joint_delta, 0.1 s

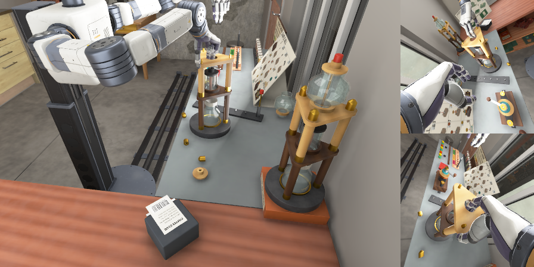R joints 99 33 -85 99 99 -60 2, 536 -7 347, -1 3 -100, 43 90 3, 66, tips 15 5 124, 24 86 126, 7 87 126, -10 43 56, -22 42 51. L joints 94 60 -64 77 114 -95 -45, 550 350 423, 0 0 -100, -34 94 0, 45, tips 15 -16 125, 23 -77 125, 6 -77 125, -10 -40 66, -22 -39 60. Torso joints 721. Base. Camera 648 -932 710, -11 78 -61, 99 14 0

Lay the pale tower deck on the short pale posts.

R499500499500500500499506t500496500i500504500m500504500r500499500l501500500 L500500500500500500500499t500500500i500500500m500500500r500500500l500500500 B500500500
